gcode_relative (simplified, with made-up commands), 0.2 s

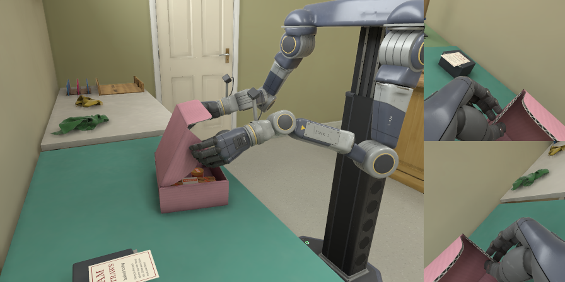R 548 -220 189, 88 34 -34, 36 -93 0, 4, tips 15 37 124, 21 57 126, 4 55 126, -13 50 122, -28 51 110. L 605 28 187, 62 -70 -35, -75 -67 0, 12, tips 15 -31 124, 21 -59 125, 4 -56 126, -12 -51 122, -28 -53 109. Base. Camera 891 715 485, -41 -84 -35, -90 44 0

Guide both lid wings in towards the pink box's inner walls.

T1 G91 G1 X2.5 Y7.6 Z0.6 A-0.3 B0.1 C-3.0 S0.0
T1 M100 (thumb) 0.1 -0.9 0.4
T1 M100 (index) 0.4 -1.4 -0.5
T1 M100 (ring) 0.6 -1.0 -0.2
T2 G91 G1 X-0.1 Y-8.1 Z0.5 A-0.5 B-0.2 C3.3 S9.7
T2 M100 (thumb) 0.5 -1.7 0.3
T2 M100 (index) 0.0 -3.1 0.1
T2 M100 (middle) 0.6 1.7 -0.3
